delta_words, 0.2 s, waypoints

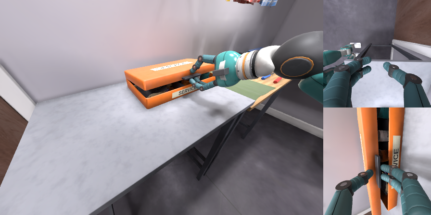R 117 144 370, -50 43 76, 23 90 -36, 16, tips 0 -17 146, 12 16 147, -12 16 147. L -346 107 58, 1 100 0, -52 0 85, 26, tips 0 22 146, 12 -21 147, -12 -21 147. Base. Head -32 38. Camera 233, 0 62 79, 100 0 0

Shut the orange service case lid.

R down 9 tipaway 2 tipleft 2 open 3t500497501i500500500m500500500 L up 1 away 1 tipaway 0 close 1t500500500i500500500m500500500 B500500500
